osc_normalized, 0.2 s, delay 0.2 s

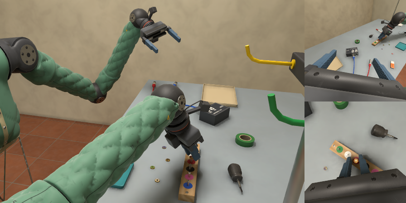R 802 125 851, 30 36 -88, 78 -62 1, 22. L 585 560 1064, 79 -45 -41, -58 -76 -28, 110. Camera 902 -540 1303, -30 87 -40, 94 33 2

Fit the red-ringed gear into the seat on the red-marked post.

[-0.023, -0.024, 0.200, 0.000, 0.000, 0.000, -0.10, 0.000, 0.000, 0.000, 0.000, 0.000, 0.000, -1.00]
